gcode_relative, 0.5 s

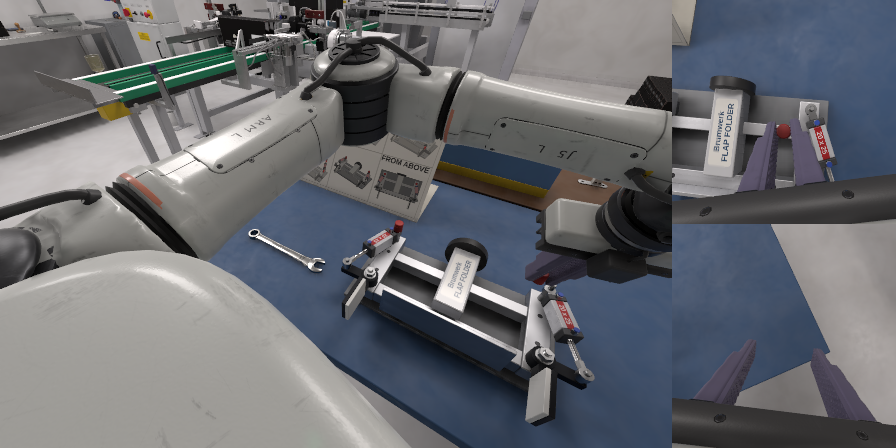R 436 -349 143, 38 -3 -92, -28 -96 -8, 70. L 540 39 137, 34 18 -92, 47 -88 0, 17. Base. Camera 127 61 482, 50 54 -67, 73 -68 0

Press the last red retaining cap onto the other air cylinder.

T2 G91 G1 X20.8 Y-30.6 Z-14.4 A1.4 B-1.3 C-6.0 S0.0
